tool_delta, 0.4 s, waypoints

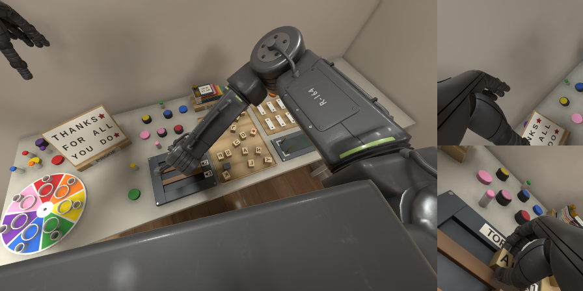R -127 553 258, 0 100 0, -33 0 94, 22, tips 13 22 104, 20 56 105, 5 56 105, -9 35 47, -18 35 43. L -345 196 297, 0 100 0, 22 0 -98, 81, tips 13 10 103, 18 -89 104, 3 -90 105, -11 -90 102, -24 -88 86. Base. Head -13 61. Camera 589, 0 88 48, 100 0 0

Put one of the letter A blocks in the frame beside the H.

R500500504500500498486t500505499i500498499m500498499r500500500l500500500 L500500500500500500500
